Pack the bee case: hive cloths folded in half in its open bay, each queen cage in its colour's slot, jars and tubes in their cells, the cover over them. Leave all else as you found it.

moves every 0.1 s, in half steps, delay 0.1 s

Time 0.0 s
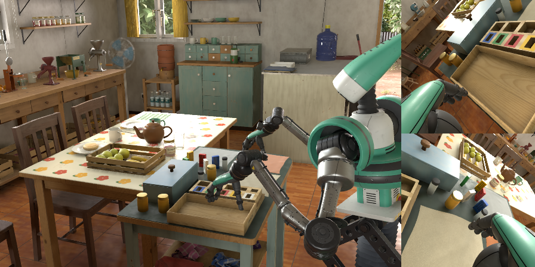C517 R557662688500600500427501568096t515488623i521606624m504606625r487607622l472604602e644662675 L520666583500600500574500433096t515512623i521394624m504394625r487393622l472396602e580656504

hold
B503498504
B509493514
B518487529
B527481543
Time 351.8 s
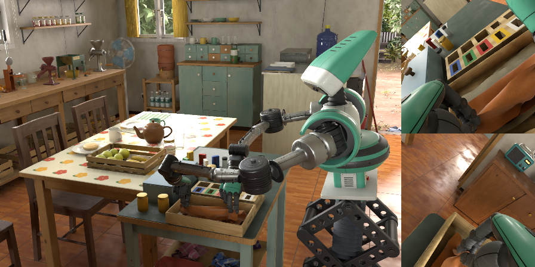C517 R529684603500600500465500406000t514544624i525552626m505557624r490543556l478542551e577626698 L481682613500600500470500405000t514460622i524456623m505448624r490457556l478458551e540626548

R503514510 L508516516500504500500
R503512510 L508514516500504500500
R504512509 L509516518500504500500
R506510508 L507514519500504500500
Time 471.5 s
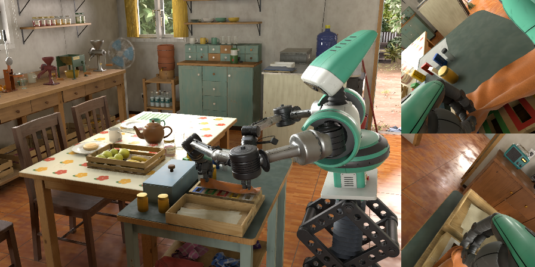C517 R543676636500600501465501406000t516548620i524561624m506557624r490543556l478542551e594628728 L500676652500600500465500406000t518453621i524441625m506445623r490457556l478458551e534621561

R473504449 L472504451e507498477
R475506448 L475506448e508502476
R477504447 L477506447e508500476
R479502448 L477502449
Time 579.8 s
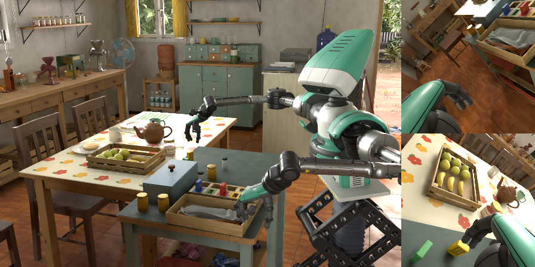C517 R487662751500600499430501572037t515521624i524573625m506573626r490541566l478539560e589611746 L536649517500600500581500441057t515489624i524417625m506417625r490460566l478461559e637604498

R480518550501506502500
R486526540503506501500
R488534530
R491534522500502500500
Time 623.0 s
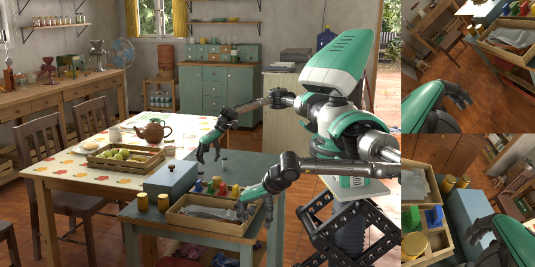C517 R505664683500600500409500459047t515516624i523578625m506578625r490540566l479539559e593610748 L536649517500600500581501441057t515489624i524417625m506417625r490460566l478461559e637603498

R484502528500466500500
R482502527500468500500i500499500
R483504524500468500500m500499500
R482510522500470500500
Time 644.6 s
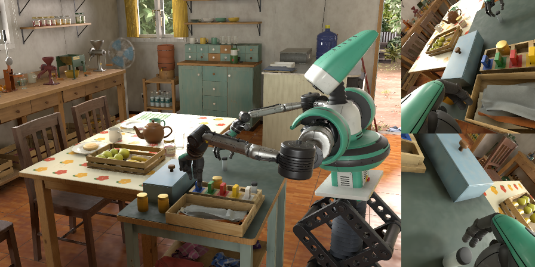C517 R527682739500600500402500480041t515519624i524575625m506575625r490540566l479539559e633618747 L492649594500600500533500405057t515489624i524417625m506417625r490460566l478461559e564604520

hold
Rt500503500i500498500m500497500
Rt500505500i500495500m500495500
Rt500505500m500495500
Rt500505500i500495500m500495500
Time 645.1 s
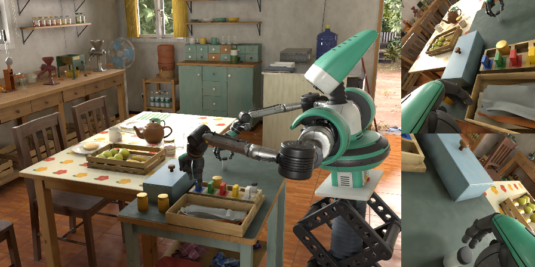C517 R527682739500600500402500480033t515523624i524571625m506571625r490540566l479539559e633618747 L492649594500600500533500405057t515489624i524417625m506417625r490460566l478461559e564604520

Rt500504500i500495500m500495500
Rt500504500i500495500m500495500
Rt500504500i500495500m500495500
Rt500505500i500495500m500495500
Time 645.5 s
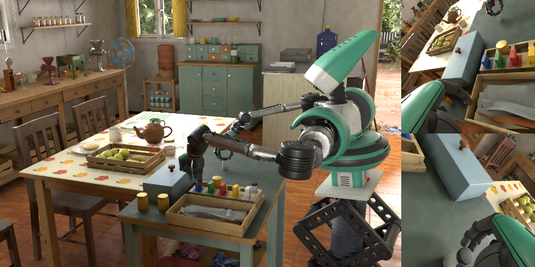C517 R527682739500600500402500480023t515527625i524565625m506565626r490540566l479539559e633618747 L492649594500600500533500405057t515489624i524417625m506417625r490460566l478461559e564604520

Rt500500499i500495500m500499500
Ri500497500
Rt500507498i500499499m500497498
Rt501513498i499498499m500494498r500500497l500500497
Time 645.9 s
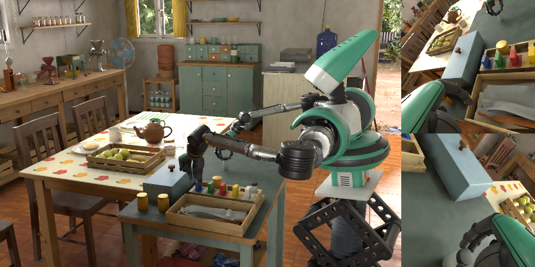C517 R527682739500600500402500480022t515526624i524562626m506564626r490540566l479539559e633618747 L492649594500600500533500405057t515489624i524417625m506417625r490460566l478461559e564604520

Rt501512498
Rt501510498i499496499r500500497
Rr500500497l501501498
Rr500500497l501501498
Rt500509498l501501498
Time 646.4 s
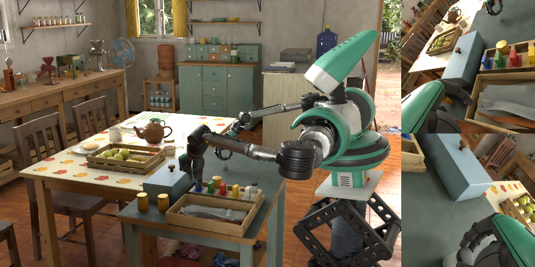C517 R527682739500600500402500480020t515529624i524563625m506564626r490540562l479540556e633618747 L492649594500600500533500405057t515489624i524417625m506417625r490460566l478461559e564604520

Rr500500497l500500498
hold
R500498500r500501497l500500498
R500488500
R500478500
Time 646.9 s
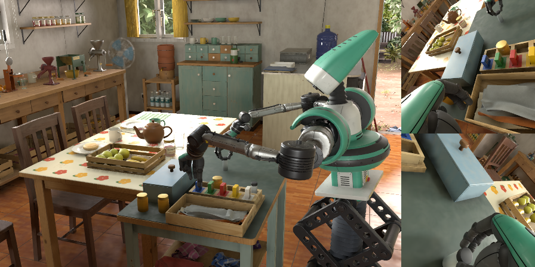C517 R527681739500600500402500480020t515528624i524563625m506564626r491541558l479540553e633617747 L492649594500600500533500405057t515489624i524417625m506417625r490460566l478461559e564604520

R502470499r499501499l500501499
R503466496
R505460487
R509454473r500501499l500501499
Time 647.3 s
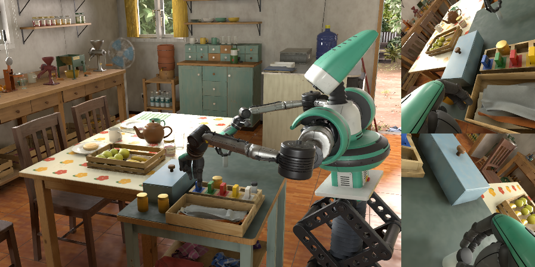C517 R527675738500600500402500480020t515528624i524563625m506564626r490542557l478541552e634615748 L492649594500600500533500405057t515489624i524417625m506417625r490460566l478461559e564604520

R515452453500498500500
R519456438
R522470427500496500500e508478503
R522482421500494500500t500511497i499495498m500493497r500501500
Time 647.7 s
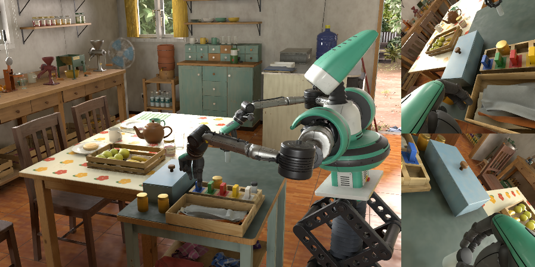C517 R531666726500600500402500478020t515528624i524563625m506564626r490542556l478542551e637611749 L492649594500600500533500405057t515489624i524417625m506417625r490460566l478461559e564604520

R524490411500494500500t501512497m500492497
R525494401499494498500t501513497
R526494392499494498500
R526494388500494500500
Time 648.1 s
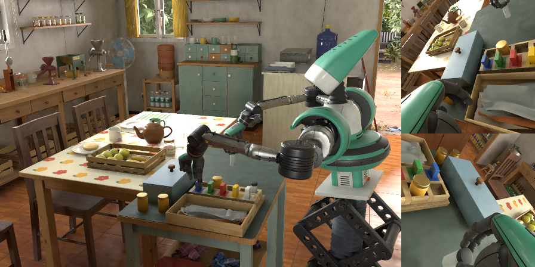C517 R536664706500600500403500474020t515529624i523563625m507564626r490543556l478542551e635609749 L492649594500600500533500405057t515489624i524417625m506417625r490460566l478461559e564603520

R526496388500494500500e468490489
R525496390500494500500e463488487
R520496399500494500500
R515498408499494498500
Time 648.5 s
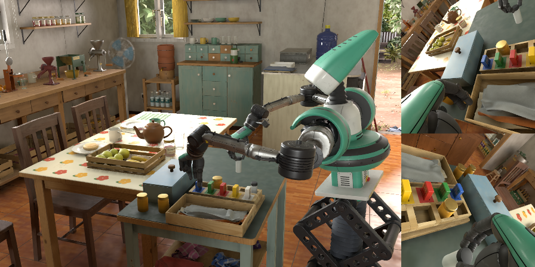C517 R540664683500600500405500470020t515529624i523563625m507564626r490543556l478542551e628608746 L492649594500600500533500405057t515489624i524417625m506417625r490460566l478461559e564604520

R509500418499494498500
R508502425498494501500
R506502435498494501500
R504504440500494500500
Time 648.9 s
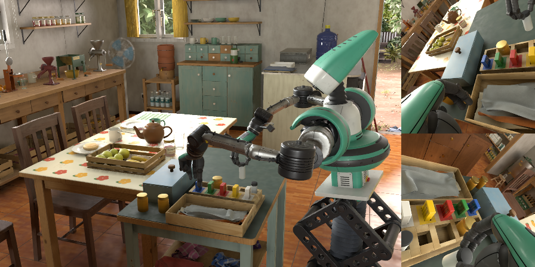C517 R542664668500600500406500466020t515529624i523563625m507564626r490543556l478542551e619608742 L492649594500600500533500405057t515489624i524417625m506417625r490460566l478461559e564604520

R501504446500494500500e465498477
R500506453e469498477
R497506461
R498510468
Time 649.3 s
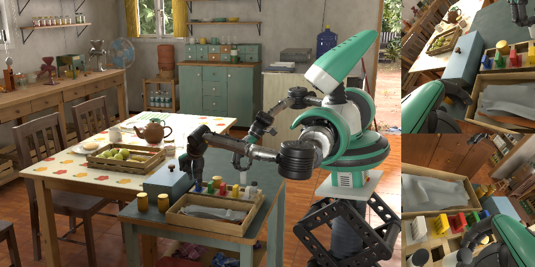C517 R542665657500600500407500464020t515529624i523563625m507564626r490543556l478542551e613608737 L492648594500600500533501405057t515489624i524417625m506417625r490460566l478461559e564603520

R499512474
R497510479
R497506488
R499502494
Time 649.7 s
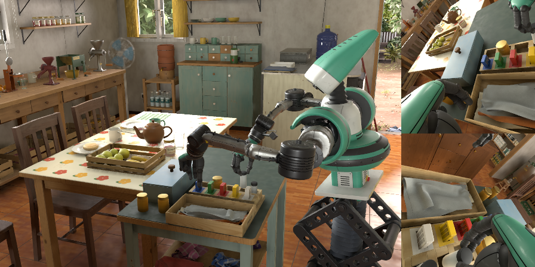C517 R541667653500600500407500464020t515529624i523563625m507564626r490543556l478542551e609610734 L492649594500600500533500405057t515489624i524417625m506417625r490460566l478461559e564603520

hold
hold
R503504501504500503500
R503508501506500504500
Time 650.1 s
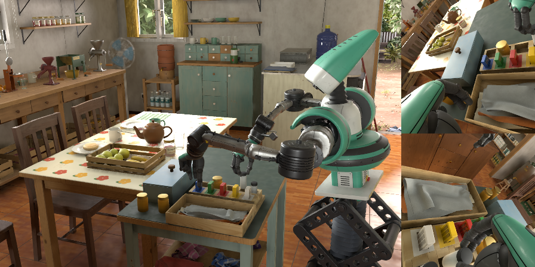C517 R541668653500600501407500464020t515529624i523563625m507564626r490543556l478542551e609610734 L492649594500600500533500405057t515489624i524417625m506417625r490460566l478461559e564603520

R503510501
R502510499
R500512500501500502500
R500512500
